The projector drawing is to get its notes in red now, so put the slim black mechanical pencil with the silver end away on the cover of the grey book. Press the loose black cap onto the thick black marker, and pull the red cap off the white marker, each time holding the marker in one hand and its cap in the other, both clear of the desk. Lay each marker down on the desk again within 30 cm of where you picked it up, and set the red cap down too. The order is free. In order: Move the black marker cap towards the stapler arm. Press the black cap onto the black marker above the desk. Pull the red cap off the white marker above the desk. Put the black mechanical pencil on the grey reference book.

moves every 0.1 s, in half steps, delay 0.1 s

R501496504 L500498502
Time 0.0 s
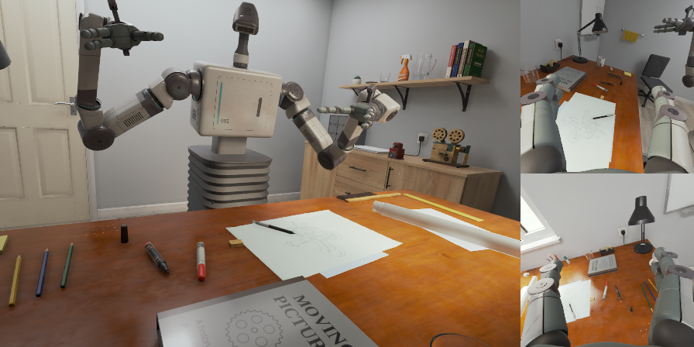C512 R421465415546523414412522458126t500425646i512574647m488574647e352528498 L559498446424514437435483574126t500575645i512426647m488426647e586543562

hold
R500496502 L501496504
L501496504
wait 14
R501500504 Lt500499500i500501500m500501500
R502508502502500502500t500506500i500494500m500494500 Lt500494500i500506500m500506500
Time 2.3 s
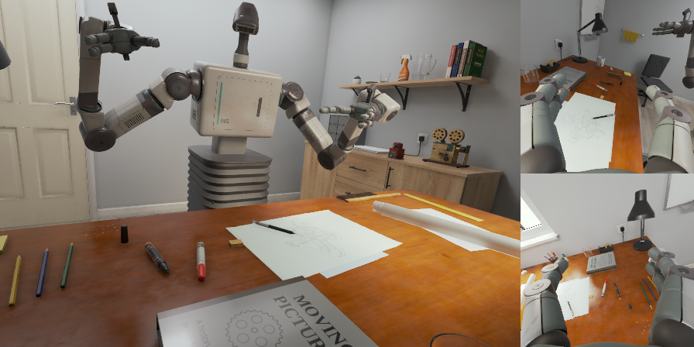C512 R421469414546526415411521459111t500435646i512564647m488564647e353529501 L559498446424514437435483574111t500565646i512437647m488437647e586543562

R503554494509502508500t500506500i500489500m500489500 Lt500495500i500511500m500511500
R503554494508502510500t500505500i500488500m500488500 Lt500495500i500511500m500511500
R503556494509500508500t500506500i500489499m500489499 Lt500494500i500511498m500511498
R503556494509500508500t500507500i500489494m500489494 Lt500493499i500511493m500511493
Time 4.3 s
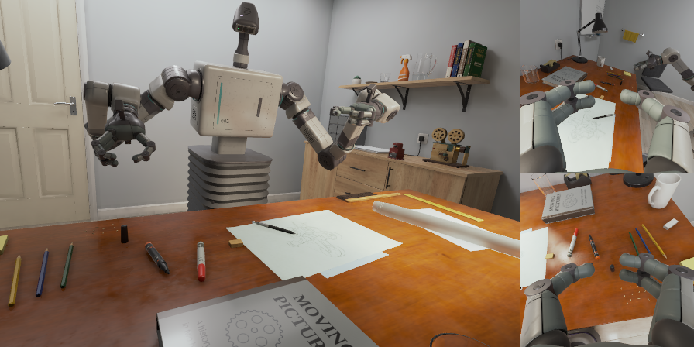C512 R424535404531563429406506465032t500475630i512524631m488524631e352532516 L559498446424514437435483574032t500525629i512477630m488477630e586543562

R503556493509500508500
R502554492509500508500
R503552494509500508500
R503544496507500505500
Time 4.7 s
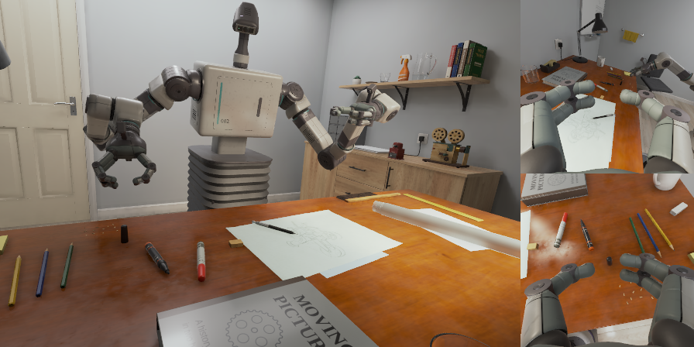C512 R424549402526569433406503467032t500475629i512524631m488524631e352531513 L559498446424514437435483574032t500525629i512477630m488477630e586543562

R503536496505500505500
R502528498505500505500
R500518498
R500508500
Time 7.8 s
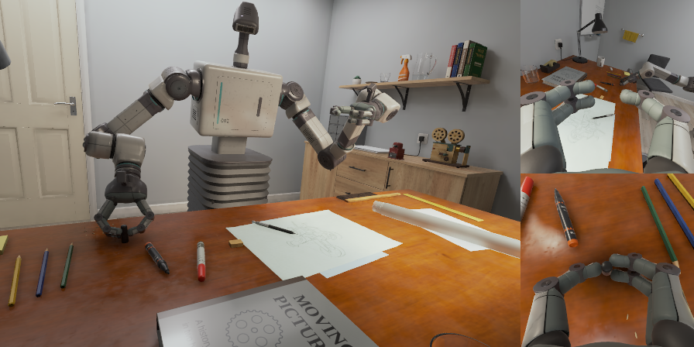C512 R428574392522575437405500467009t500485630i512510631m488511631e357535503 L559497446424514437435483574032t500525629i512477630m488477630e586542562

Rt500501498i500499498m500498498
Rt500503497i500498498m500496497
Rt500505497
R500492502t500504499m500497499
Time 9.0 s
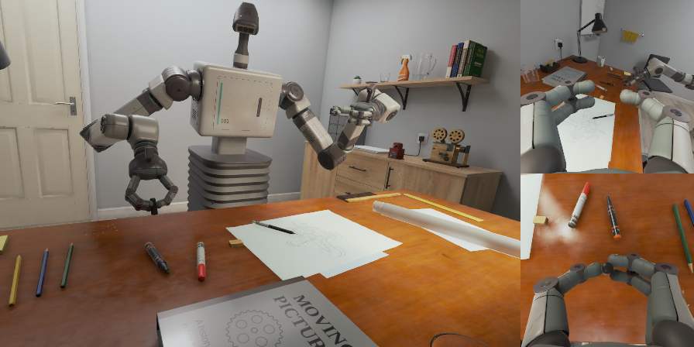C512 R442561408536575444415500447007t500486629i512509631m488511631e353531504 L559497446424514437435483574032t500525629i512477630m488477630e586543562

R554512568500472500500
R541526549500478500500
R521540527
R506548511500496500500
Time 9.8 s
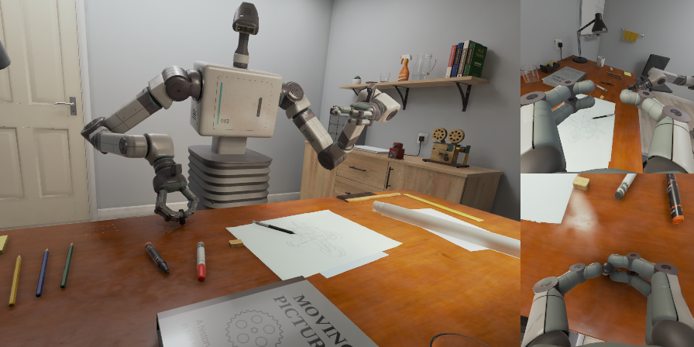C512 R453574421546575452428499431007t500486629i512509631m488511631e352530508 L559497446424514437435483574032t500525629i512477630m488477630e586543562

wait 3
Rt500501499i500499499m500498498
Rt500501500i500499500m500499500
Rt500499500i500501500m500501500
Rt500498500i500502500m500502500
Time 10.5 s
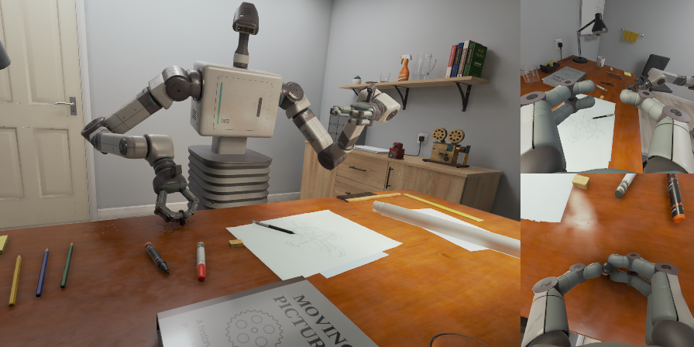C512 R453574421546575452428499431008t500485629i512509631m488511631e352530508 L559497446424514437435483574032t500525629i512477630m488477630e586543562

Rt500497500i500503500m500503500
Rt500497500i500503500m500504500
Rt500492500i500510500m500510500
Rt500491501i500512500m500511500
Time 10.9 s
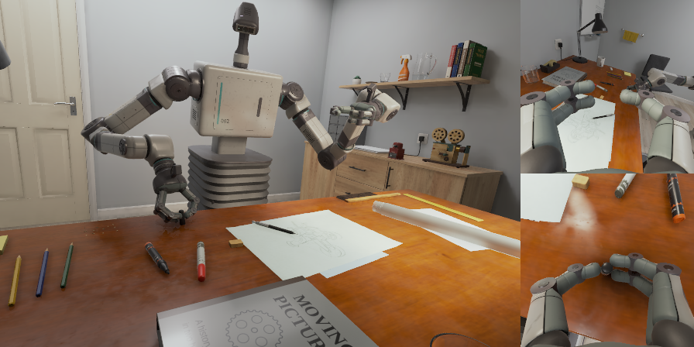C512 R453574421546575452428499431013t500483629i512512631m488513631e352530508 L559497446424514437435483574032t500525629i512477630m488477630e586543562

Rt500494500
hold
hold
hold
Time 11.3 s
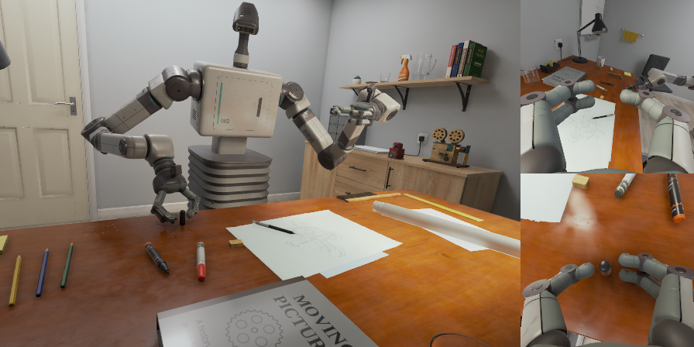C512 R453574421546575452428499431031t500475629i512523631m488523631e352530508 L559497446424514437435483574032t500525629i512477630m488477630e586543562

Rm500500499
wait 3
R492480511e497496507 L482510500
R482462519e487486516 L460526496498498498500
R475446526e480478520 L440538494499498496500
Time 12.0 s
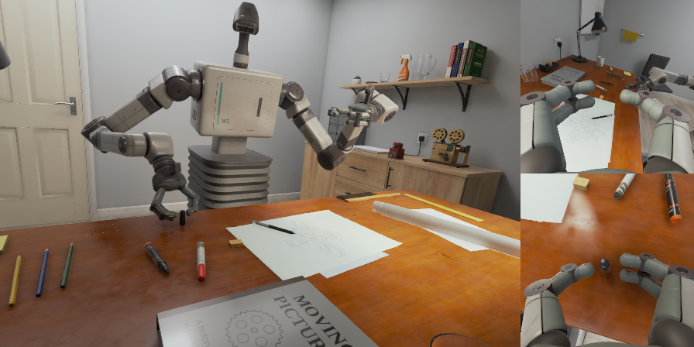C512 R452571422546575451428499431032t500475629i512524631m488524630e351530509 L556499446424514437435483574032t500525629i512477630m488477630e586543562

R474440519t500501500i500499500 L426546494499498496500
R485456481498504508500m500499500 L420550491499498496500
R500476439497510514500 L418552490499498496500
R507490414497512518500 L421554489499496496500
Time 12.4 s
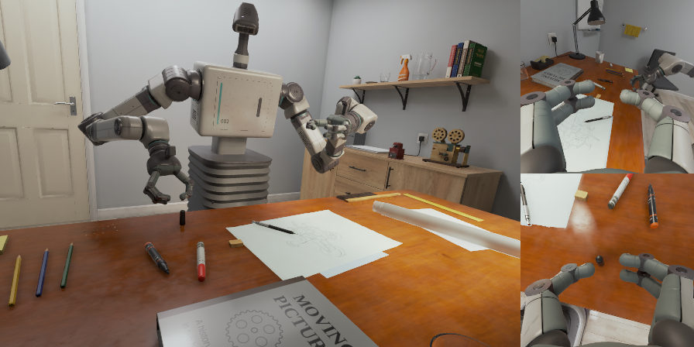C512 R448561421542576450426496433031t500476629i512523631m488523630e348526510 L540510444426516435433487573032t500525629i512476630m488476630e580549564

R507498410499512518500e538506401 L421554489499496494500
R509498412497512518500e547514413 L420552493499498494500
R511498414497512518500e554518421 L418552494499498496500
R510498418497510516500e559520430 L418552492499496496500
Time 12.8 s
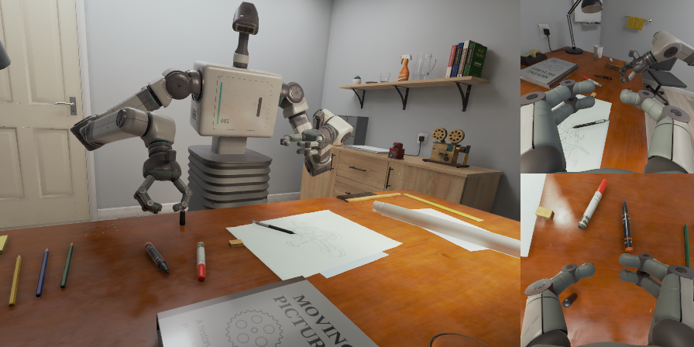C512 R449562401526579445422485440030t500476629i512523631m488523630e356527489 L522523441428519434431490572032t500525629i512476630m488476630e571553566

R511496423497508516500e558520442 L420554491499496494500
R510496441498508512500 L422554491
R506496460497506507500 L418552492499498496500
R501498482 L418552492499496494500
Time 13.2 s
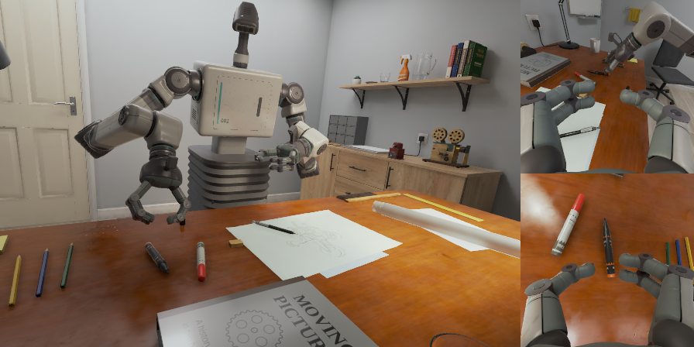C512 R451562385514581443420476445030t500476629i512523631m488523630e367530476 L504535438430521432430492571032t500525629i512476630m488476630e560558566

L418552492
L418554492499498496500
L420552493499496494500
L420552493499496494500
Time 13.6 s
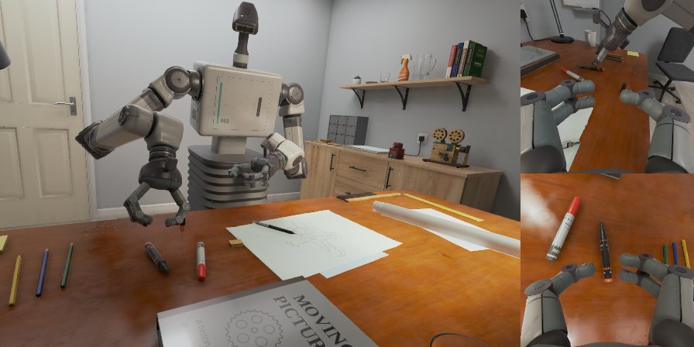C512 R451562383514580442420475446030t500476629i512523631m488523630e369531474 L486548435432523431428496569032t500525629i512476630m488476630e548561566

R502496502 L418554490499498496500
L422552491499498496500
L430546492499496496500
L444536495
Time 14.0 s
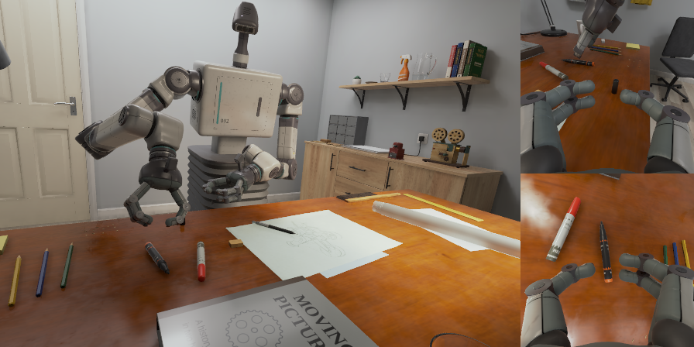C512 R451562383514580442420475446030t500476629i512523631m488523630e369531474 L468560433434526429427499568032t500525629i512476630m488476630e534562565

L460524498500498498500
L480512500500500498500
hold
hold
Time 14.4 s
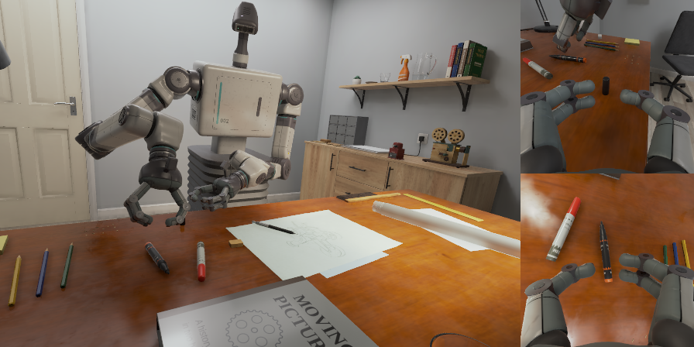C512 R451562383514580442420475446030t500476629i512523631m488523630e369531474 L460565432435526429426500567032t500525629i512476630m488476630e526562565

hold
hold
R500500498507500503500 L498500498
R501506494515500505500 L493504493
R504510491522500504500 L492508488
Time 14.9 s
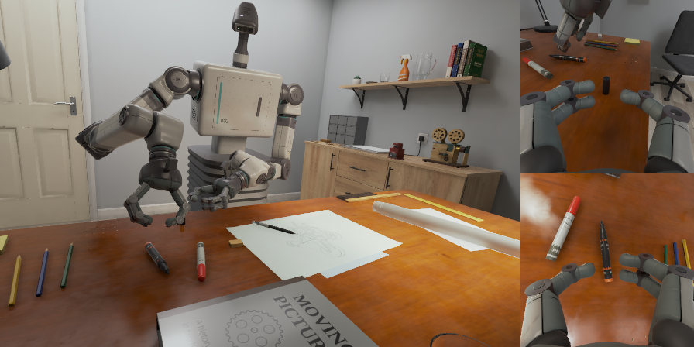C512 R451563383513582444420475446030t500476629i512523631m488523630e370531473 L460565431435527429426500567032t500525629i512476630m488476630e526562564

R504512489527500505500 L490512488e506498479
R504514489531500508500 L487512485e514496472
R505516487533500508500 L487514483e507496473
R505516487531500508500 L487510485e503494474
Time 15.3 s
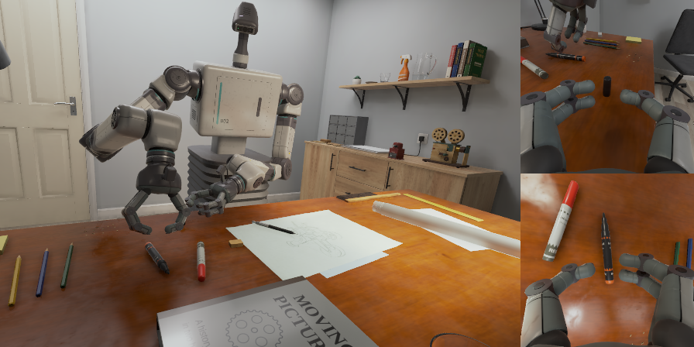C512 R451566381509592461421483441030t500476629i512523631m488523630e378531466 L458568428435527429426500567032t500525629i512476630m488476630e527561561

R504516489531500508500 L486510489e503494476
R505514487531500508500 L486506487e503492474
R506516489531500506500e555478460 L488506488e505492474
R504520491526500505500e542474463 L490504490e507494477
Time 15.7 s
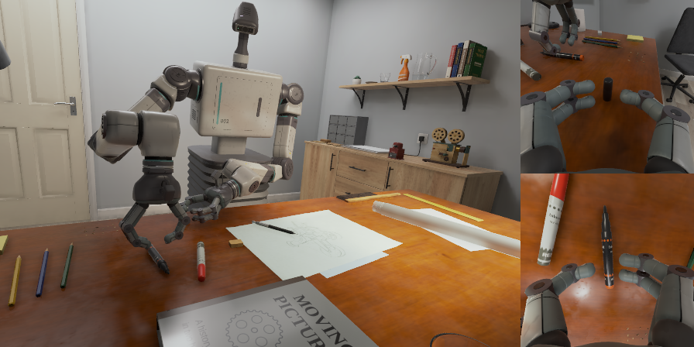C512 R452571378503599485422493438030t500476629i512523631m488523630e390530458 L455571424435526429426500567032t500525629i512476630m488476630e528560556

R502524492517500505500e534482474 L491502492e506494479
R500526498509500504500 L493502495e506494481
R500524502 L493498497e507494483
R500514502 Le505496487
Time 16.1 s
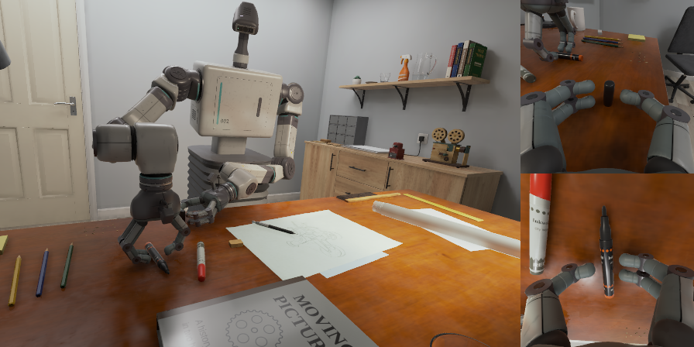C512 R453577376499600500422500438030t500476629i512523631m488523630e397526452 L453572422435526429426500567032t500525629i512476630m488476630e529559552

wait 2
L502498500
Rm500500501
hold
R502500502t500500501i500501501
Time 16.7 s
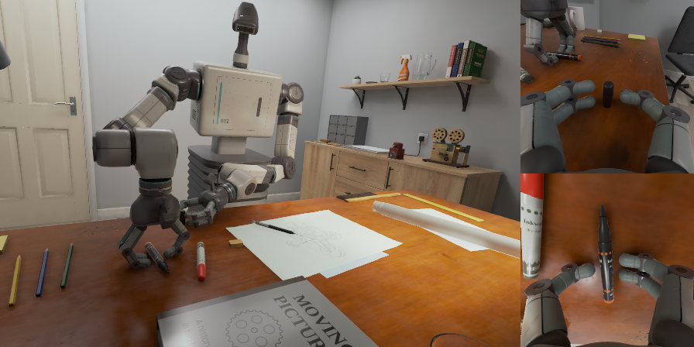C512 R452578376499600500422500438030t500476629i512523630m488523630e398526452 L452573422435526429426500567032t500525629i512476630m488476630e530559551

R502498502m500501501 L500496500
R502496502t500505501i500496501m500495501 Lt500496500i500505500m500505500
R502498502t500505500i500495500m500495500
Rm500495500 L500496502t500496500
Rt500503500i500495500m500495500 Lt500497500i500505500m500505500
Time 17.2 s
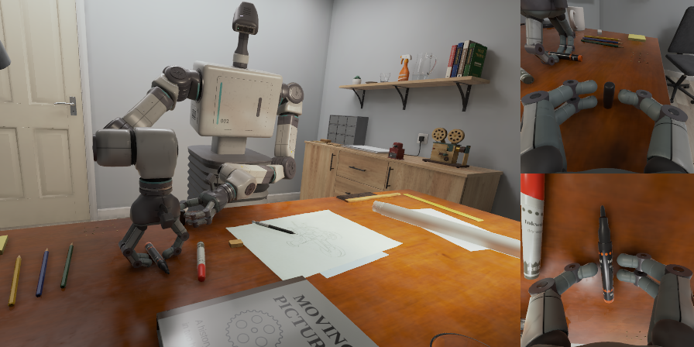C512 R453578376499600500422500438023t500480629i512520631m488519631e398526452 L452573421435527429426500567025t500522629i512480630m488480630e529559551

Ri500495500m500495500 Lt500497500i500505500m500505500
Rt500502500i500495500m500495500 Lt500497500
Rt500503500i500495500m500495500 Lt500497500i500505500m500505500
Rt500504500i500495500m500495500 Lt500496500i500505500m500505500
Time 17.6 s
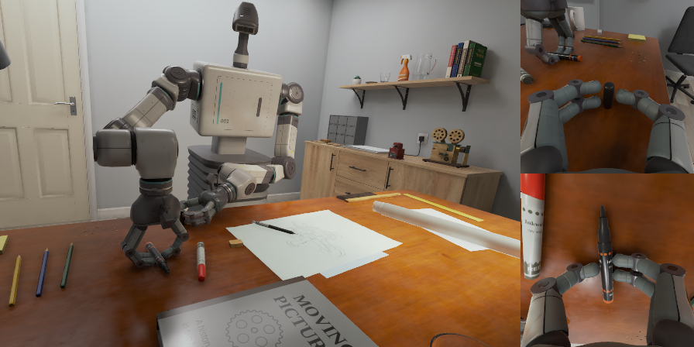C512 R453578376499600500422500438015t500482629i512514630m488514631e398526452 L452573421435527429426500567017t500519629i512485630m488485630e529559551

Rt500499500i500495500m500498500 Lt500496500i500505500m500505500
Rt500501499i500499499m500499499 Lt500496500i500505500m500505500
Rt500503498i500498498m500497498 Lt500501500i500500501m500501500
Rt500507497i500497498m500496498 Lt500498498i500501499m500501499
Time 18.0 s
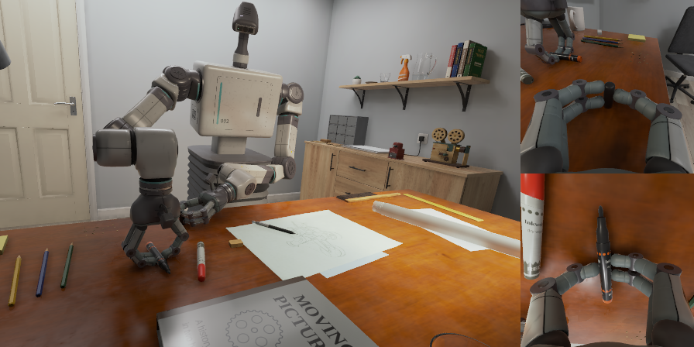C512 R453578376499600500422500438013t500482629i512512630m488512631e398526452 L452573421435526429426500567010t500516630i512489631m488489631e529559551

Rm500496498 Lt500495496i500503497m500503497
Rt500511494i500492495m500491495 Lt500493496i500505497m500504497
Rt500518488i500485491m500485491
Rt500521485i500482488m500482488 Lt500494498i500505498m500505498
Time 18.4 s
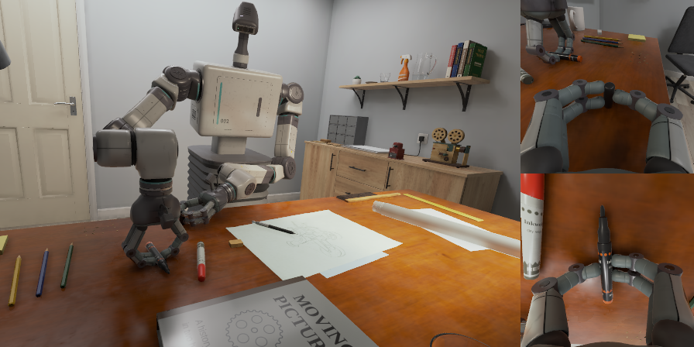C512 R453578376499600500422500438010t500485628i512512630m488512630e398526452 L452573421435527429426500567008t500515628i512490630m488490630e529559551

Rt500521486i500481489m500481489
Rm500480488
Li500506497
hold
R500484502 L502484502
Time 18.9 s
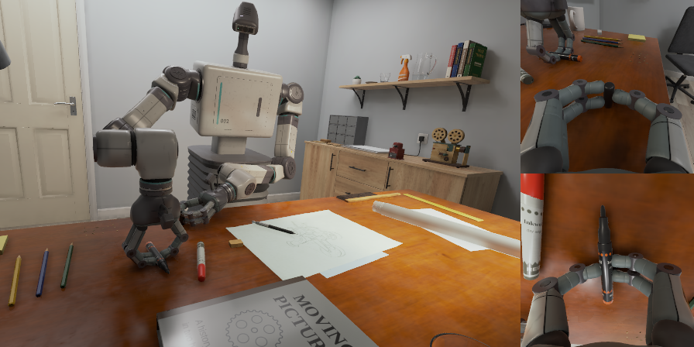C512 R453578376499600500422500438009t500486628i512511630m488511630e397526452 L452573421435527429426500567008t500515629i512490630m488489630e529559551

R499460504 L502460502
R505438515499500496500 L508438500504498501500
R511430539498502487500 L523422496510498502500
R518442565496504477500 L545420490516498503500e520490471
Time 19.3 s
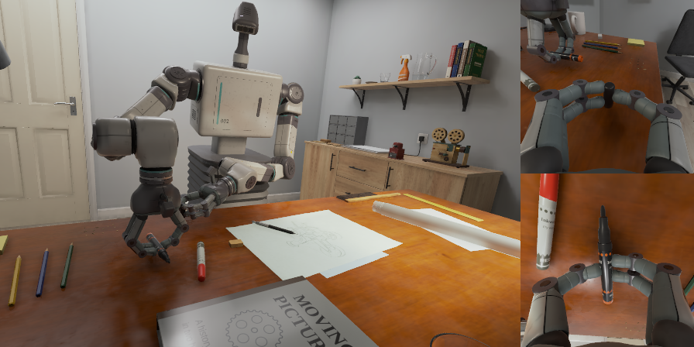C512 R453571377501600500422500438009t500486628i512511630m488511630e396525452 L453566421436527429426499567008t500515629i512490630m488490630e528559551

R524460584496504471500e450536549 L566428484522496504500e534486462
R530472596496506467500 L577434480527496507500
R533474602497506465500 L584432478529494508500
R531472604495506464500 L583432480531494508500
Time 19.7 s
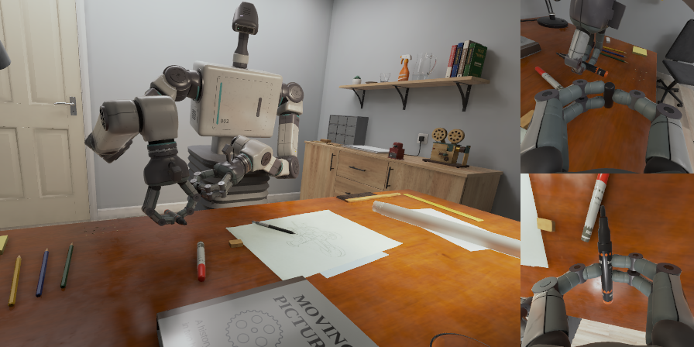C512 R459562394521598496421515440009t500486628i512511630m488511630e384531462 L466550417436536432424486564008t500515629i512490630m488490630e534556544

R529472601495506464500e458536577 L579434481531496508500
R531474602495506464500e467540583 L571440483533494508500
R533476600496506467500e473536586 L555450488533494508500
R532474598496506467500e478534591 L538462493535494509500
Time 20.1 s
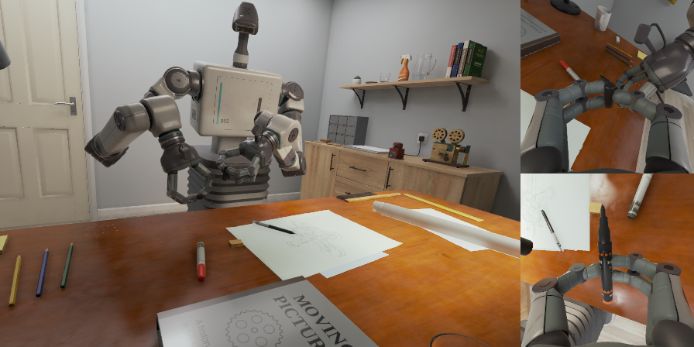C512 R466556416546588490425533443009t500486628i512511630m488511630e373539480 L483537413436547439423467554008t500515629i512490630m488490630e540550534

R530474596494504466500e483532597 L521472496535494507500
R525480582496504471500e491526590 L506486503535494507500
R520484563498504477500e496518571 L491496506535494509500e496474469
R513488539498502487500e500510543 L480502508535494509500e507474473
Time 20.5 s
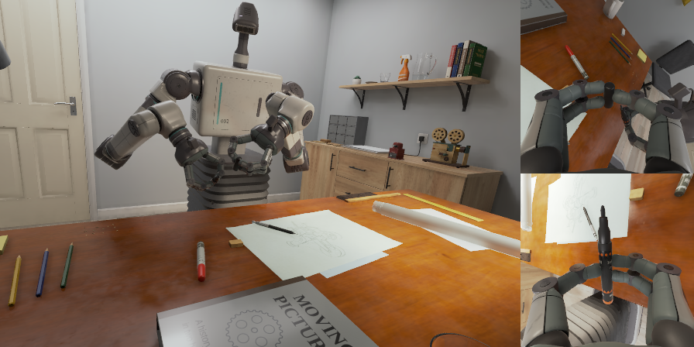C512 R473551436565574485432548444009t500486628i512511630m488511630e369545500 L488532412435558450424449539008t500515629i512490630m488490630e540543525

R506494520499500494500 L476508510535494509500e505476474
L475510513531494508500e500482482
Ri500481488 L474512519526496505500e508488489
L479512526518498503500e512498500
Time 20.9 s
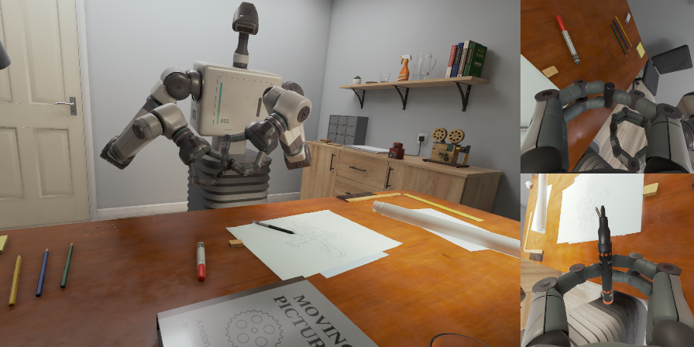C512 R474550440570570484435552445009t500486628i512511630m488511630e369546507 L483534414433565463426436521008t500515629i512490630m488490630e541539520

L485516534507498503500e507514516
L492514529
L497504516500500500500
hold
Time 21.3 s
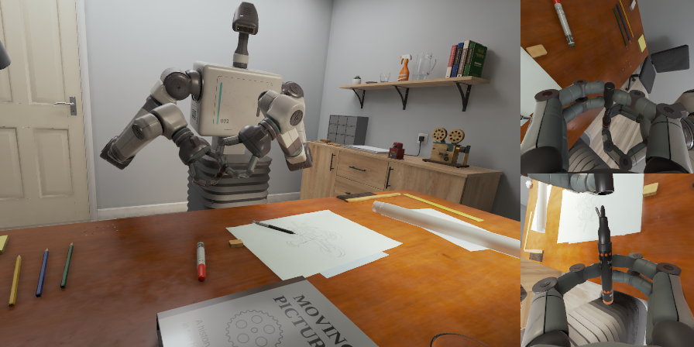C512 R474550441570570484435552445009t500486628i512511630m488511630e369546507 L479537420432566467427433514008t500515629i512490630m488490630e542541522

hold
hold
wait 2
Lt500495498m500506497
hold
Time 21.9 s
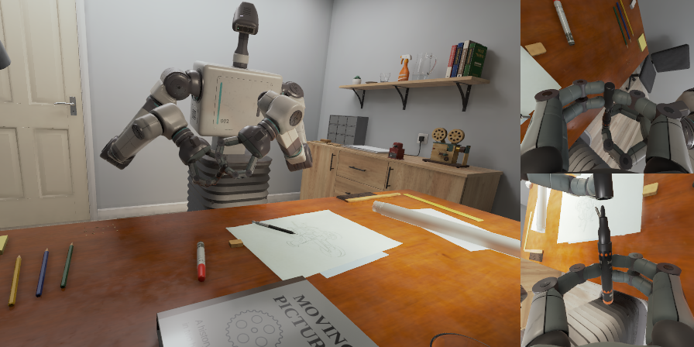C512 R474550440570570484435552445009t500486628i512511630m488511630e369546507 L479538420432566468427433515008t500515629i512490630m488490630e542541523

hold
hold
hold
R502498502
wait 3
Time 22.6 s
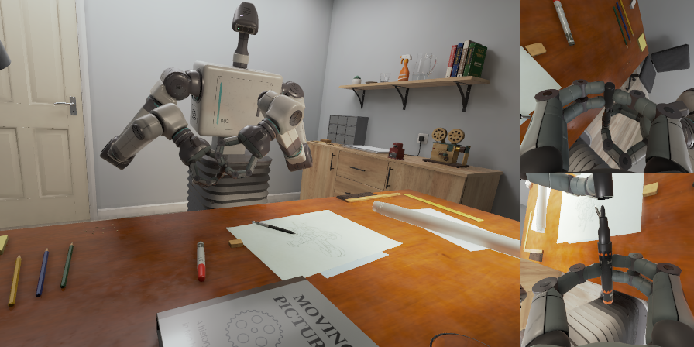C512 R474550440570570484435552445009t500486628i512511630m488511630e369546507 L479538420432566468427433515008t500515629i512490630m488490630e542541523

L501498504500502498500
Rt500520487i500480487m500480487 L501498506502506498500
L501498506504506499500
L500500508503506496500
L497502514
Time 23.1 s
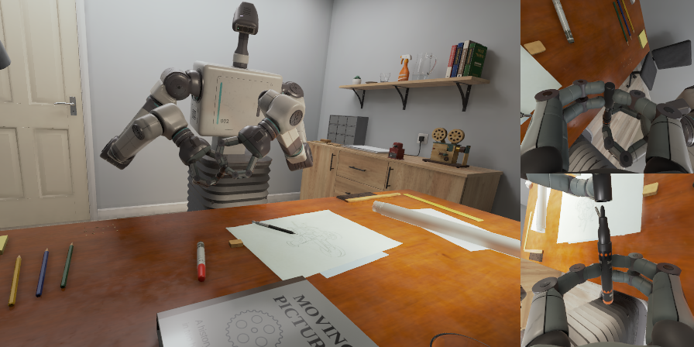C512 R474550440570570484435552445009t500486628i512511630m488511630e369546507 L479538421432568471427433516008t500515629i512490630m488490630e543540521

L495504517500502500500
L494506519
L496508520
L496508520
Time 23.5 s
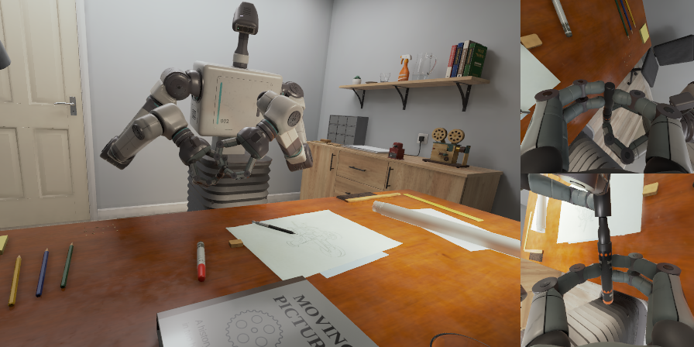C512 R474550440570570484435552445009t500486628i512511630m488511630e369546507 L478539424432568473427434517008t500515629i512490630m488490630e543541523

L495506517
hold
hold
L502496502
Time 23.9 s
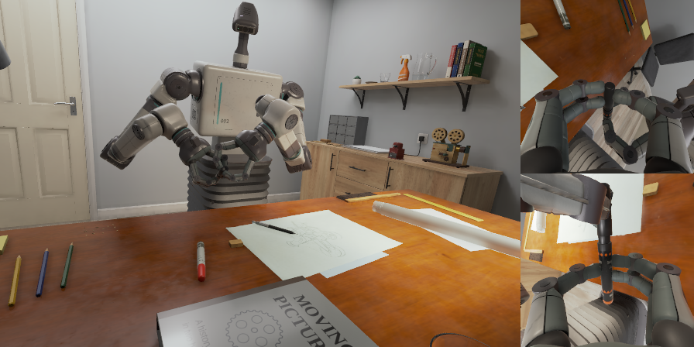C512 R474550440570570484435552445009t500486628i512511630m488511630e369546507 L477541427432568473427434517008t500515629i512490630m488490630e543544525

hold
Lt500493497i500508496m500508496
Lt500485492i500513492m500513492
L501498504t500478485i500519487m500519487
Lt500478484m500519486
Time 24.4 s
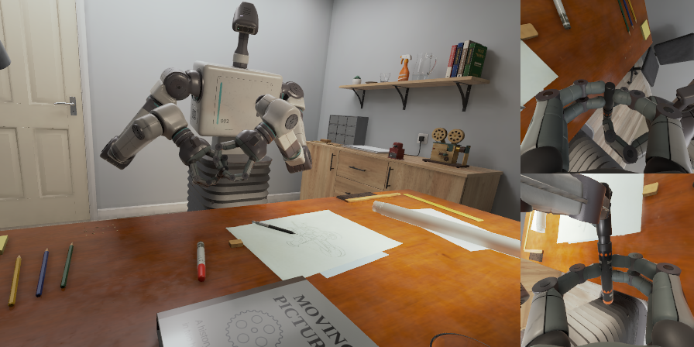C512 R474550440570570484435552445009t500486628i512511630m488511630e369546507 L477541427432568473427434517007t500515629i512491630m488490630e543544525

L499498504t500477484i500519487m500521486
L499498504i500519487
L499498504
L499498504
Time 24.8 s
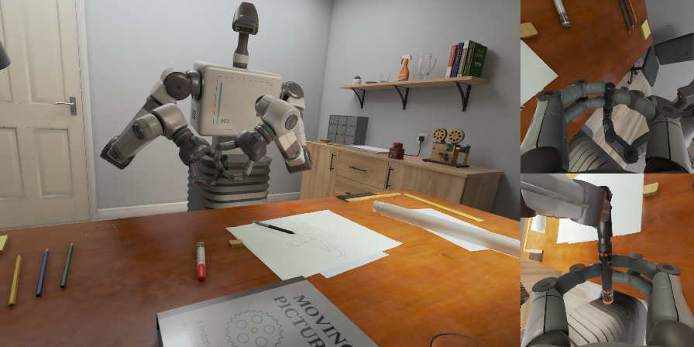C512 R474550440570570484435552445009t500486628i512511630m488511630e369546507 L477542427432568473427434517007t500514630i512491630m488490631e543544526

L499498506
L498502512
L497506518
L494508521
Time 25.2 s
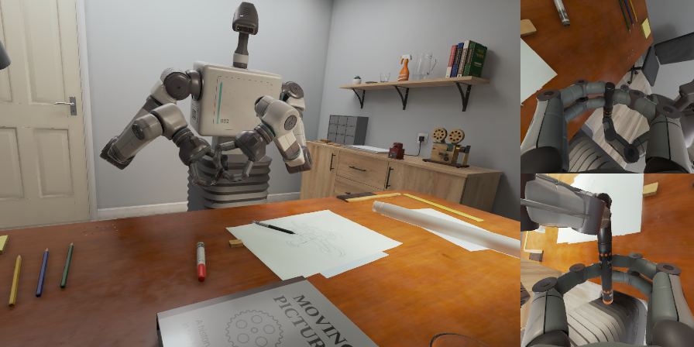C512 R474550440570570484435552445009t500486628i512511630m488511630e369546507 L477542428432568473427434517007t500514630i512491630m488490631e543544526

L491510525
Rt500520488m500480486 L489512526
Rt500521485i500482489m500481488 L489514526t500477482i500519488m500520487
L490514522
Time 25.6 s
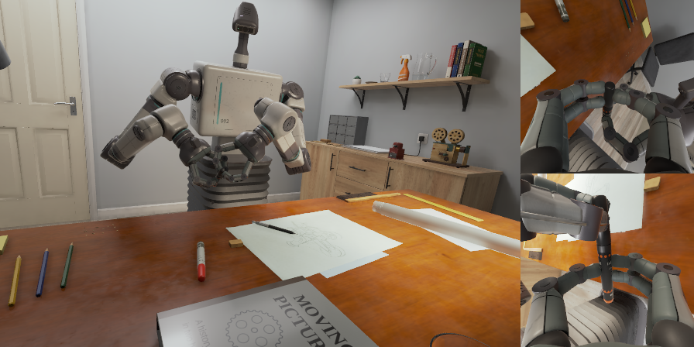C512 R474551442570570484435552445009t500485628i512511629m488511630e368546508 L476543431432568472427434517007t500514630i512491630m488490631e543546529

hold
hold
L495504507
L499498496
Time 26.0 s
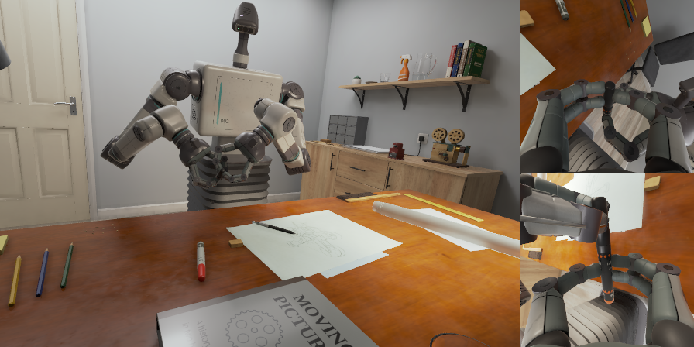C512 R474551442570570484435552445009t500485628i512511629m488511630e368546509 L476543431432568472427434517007t500514630i512491630m488490631e543547530

L500492488
R503492494 L503490486
L503490493500500500500
hold
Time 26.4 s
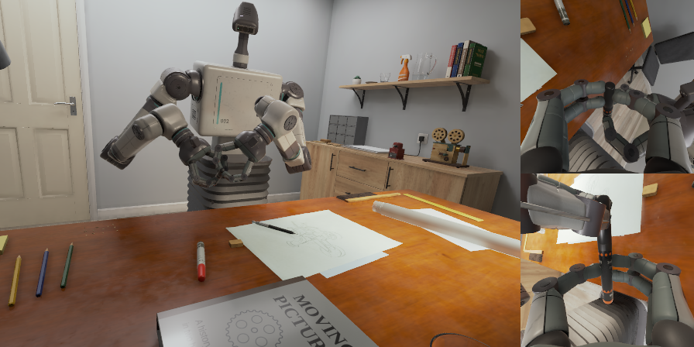C512 R474550440570570483435552445009t500486628i512511630m488511630e369546507 L477542428432569474427434517007t500514630i512491630m488490631e542544526

hold
hold
L500498502t500487492i500510494m500511494
L499500504t500500499i500501500m500501500
Lt500501500i500499500m500499500
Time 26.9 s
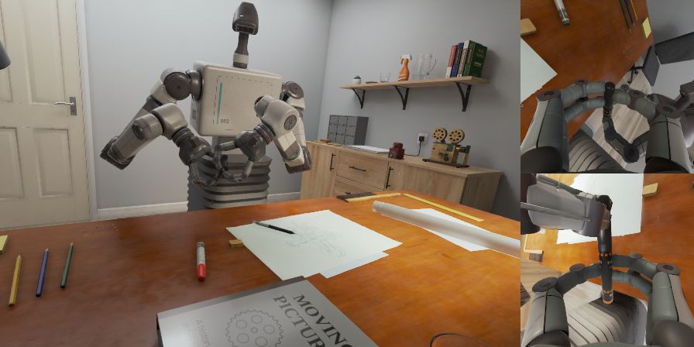C512 R474550440570570484435552445009t500486628i512511630m488511630e369546506 L476542428433569473426434517007t500514630i512491631m488490631e542544526

Lt500502500i500499500m500498500
Lt500502500i500499499m500497500
Lt500502500i500498499m500497500
Lt500508500i500490500m500491500
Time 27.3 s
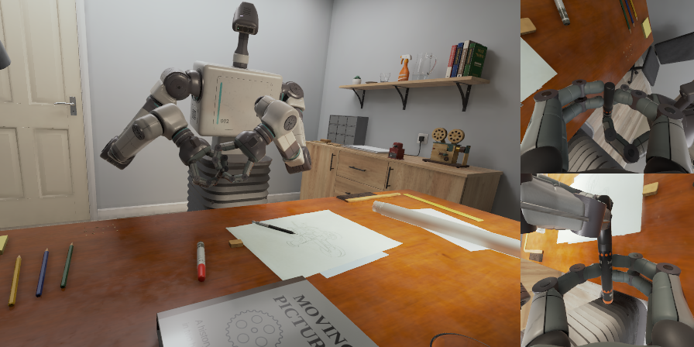C512 R474550440570570484435552445009t500486628i512511630m488511630e369546507 L476542428432569473427434517012t500517630i512489631m488488631e542545527

Lt500509500i500486500m500490500
Lt500505500i500491500m500492500
hold
Ri500481487 L503494505t500498500
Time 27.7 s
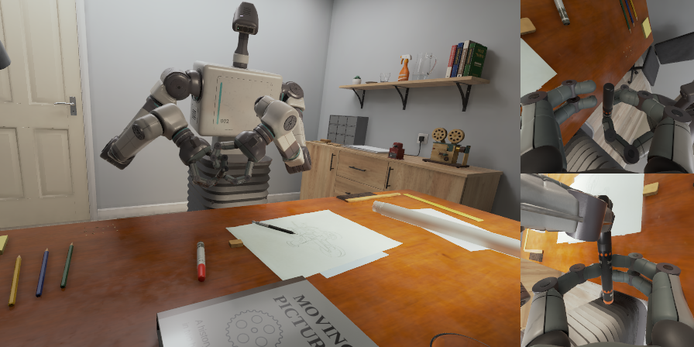C512 R474550440570570484435552445009t500486628i512511630m488511630e369546507 L476542428432569473427434517029t500525630i512478631m488479631e542545527

L513484509t500501500i500498500m500498500
L526472511
L536460515
R500498500498500502500 L541456518
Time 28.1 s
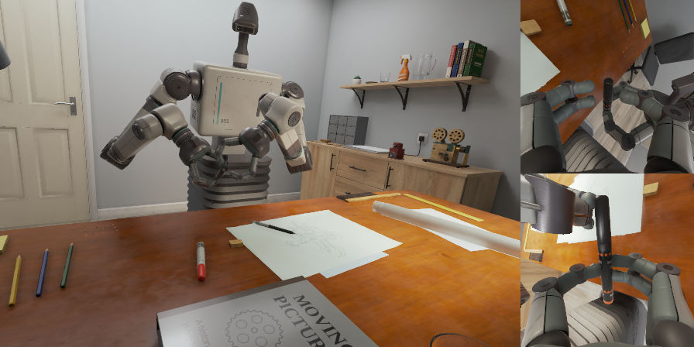C512 R474550440570570484435552445009t500486628i512511630m488511630e369546507 L480539430432569473427434517031t500525630i512476631m488477631e544544527

R493500484495502507500 L535464517
R483504462491502515500 L526472511
R475510440486502522500 L513484507
R471512429483504525500
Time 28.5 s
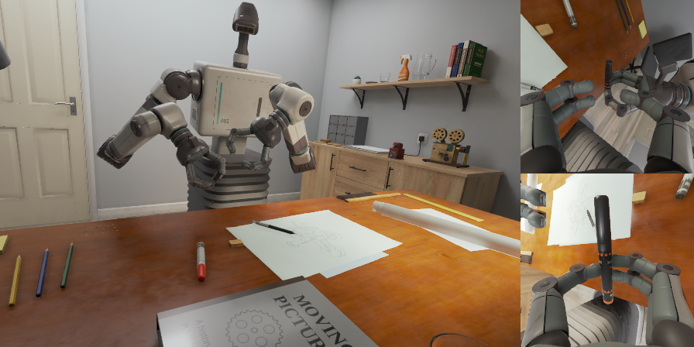C512 R472551434564574479431544443009t500486628i512511630m488511630e368545503 L487532432432569473427434517032t500525630i512476631m488476631e547544527

R467512420481506527500e500482447 L502496502
R465514416478504528500e502480447
R467514420478504530500e502478449
R467514418478506530500e503478452
